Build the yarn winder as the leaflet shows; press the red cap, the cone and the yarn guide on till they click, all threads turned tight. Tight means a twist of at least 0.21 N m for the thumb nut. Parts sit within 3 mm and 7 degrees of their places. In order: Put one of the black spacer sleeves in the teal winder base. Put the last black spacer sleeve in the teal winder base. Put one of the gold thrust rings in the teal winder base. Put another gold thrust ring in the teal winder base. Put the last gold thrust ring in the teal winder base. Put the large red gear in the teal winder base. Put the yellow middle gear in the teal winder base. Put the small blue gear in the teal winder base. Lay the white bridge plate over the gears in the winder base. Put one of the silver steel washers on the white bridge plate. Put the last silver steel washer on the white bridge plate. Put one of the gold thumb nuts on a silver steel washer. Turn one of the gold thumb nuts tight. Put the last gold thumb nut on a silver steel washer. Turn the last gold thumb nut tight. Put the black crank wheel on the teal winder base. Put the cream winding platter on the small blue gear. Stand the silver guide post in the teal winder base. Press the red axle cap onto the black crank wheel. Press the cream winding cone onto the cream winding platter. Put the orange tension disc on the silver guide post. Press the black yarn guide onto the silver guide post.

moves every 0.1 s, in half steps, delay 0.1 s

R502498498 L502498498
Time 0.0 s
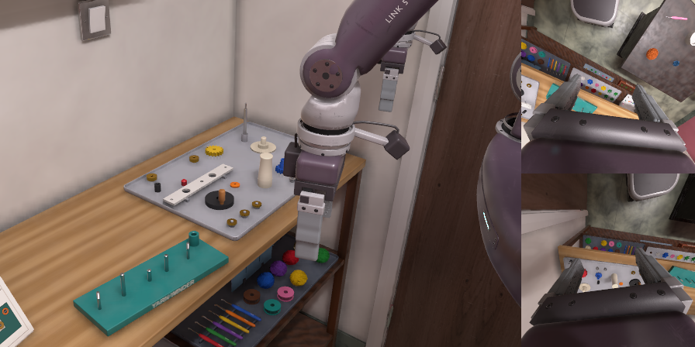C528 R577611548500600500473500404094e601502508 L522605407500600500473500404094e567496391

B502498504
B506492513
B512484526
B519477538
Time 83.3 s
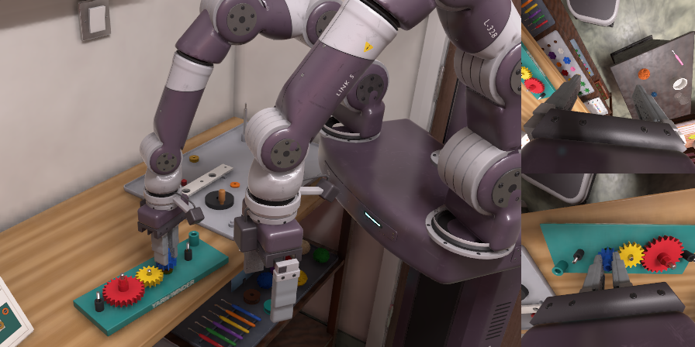C528 R461670474500600501448501415018e491551487 L508627401500600500536500407094e553518415

R502508500
R500508500
R500508500
R502508500
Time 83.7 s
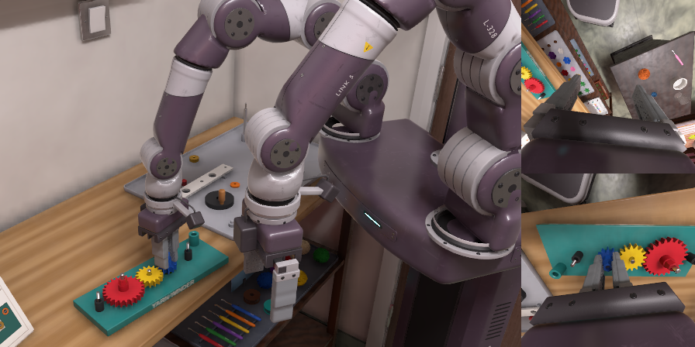C528 R461672474500600501448501415018e490553486 L507627401500600500536500407094e553518415

hold
R502502500
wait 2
R502500500500500500510
R502496500
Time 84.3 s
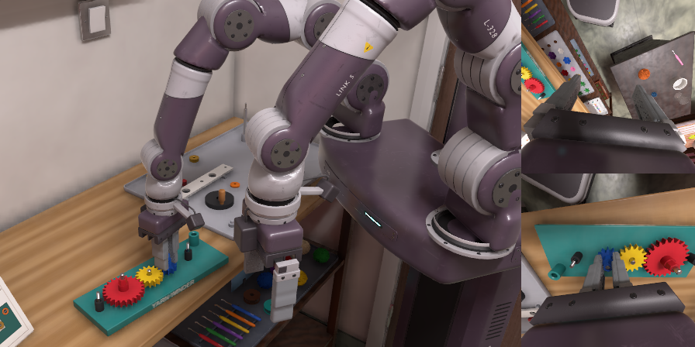C528 R461673474500600500448500415018e490553486 L508627401500600500536500407094e553518415

R502484500
R503468505500498500500
R505452527500490500500
R507446556500478500500
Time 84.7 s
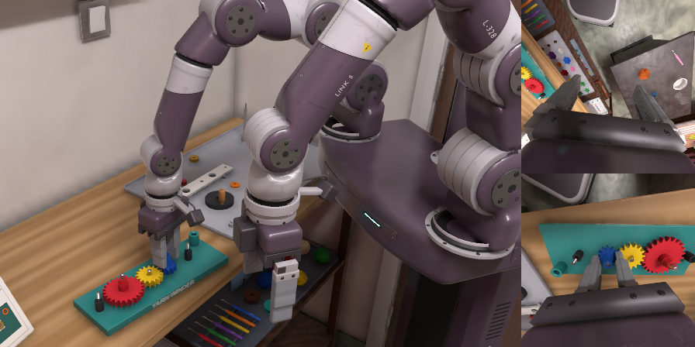C528 R461671474500600500448500415028e491551487 L507627401500600500536500407094e553518415

R511462590500462500500
R513484612500446498514
R513502621500440498500
R515510621500440500500
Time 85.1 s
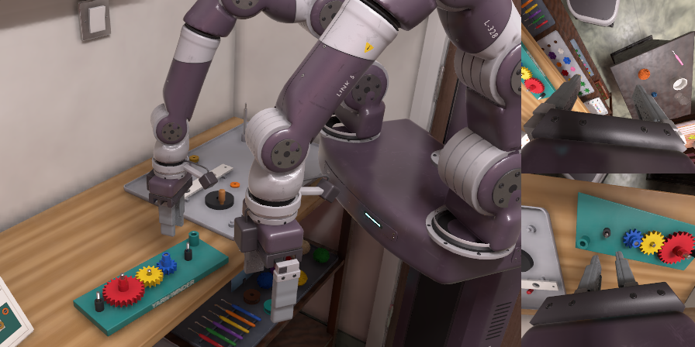C528 R463662489499600500468500405028e493542499 L508627401500600500536500407094e553518415

R515514621502438500500
R515516621502438500500
R515518623502440500500
R515518623504440501500
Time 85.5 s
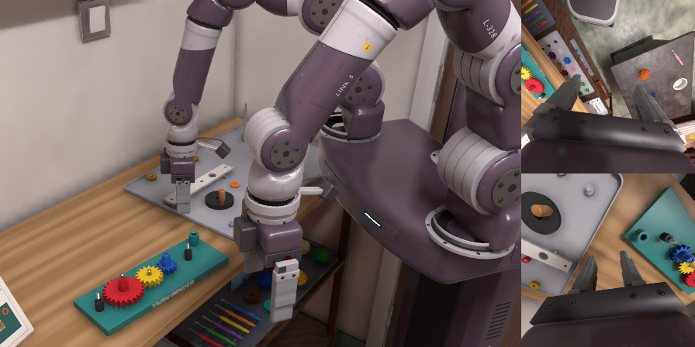C528 R465664515500600499514499401042e492543517 L507627401500600500536500407094e553518415

R517518621504440501500
R518518620502440500500
R516520617502440498500
R513518611504446501500
